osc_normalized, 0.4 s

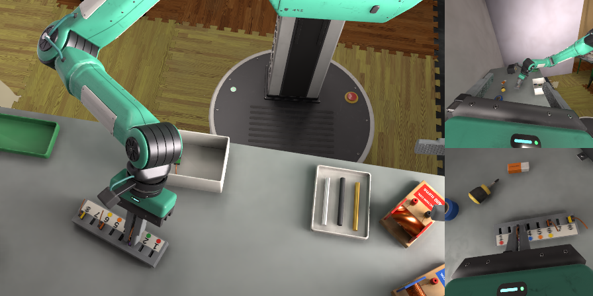R 617 -363 36, 52 -22 -83, -40 -92 0, 4. L 581 80 323, -3 -100 -7, -93 5 -36, 110. Camera 839 -181 903, -43 -3 -90, -8 100 0

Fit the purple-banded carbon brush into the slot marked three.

[0.001, 0.002, 0.003, -0.003, -0.002, -0.002, 0.73, 0.000, 0.002, 0.001, 0.000, 0.000, 0.000, -1.00]
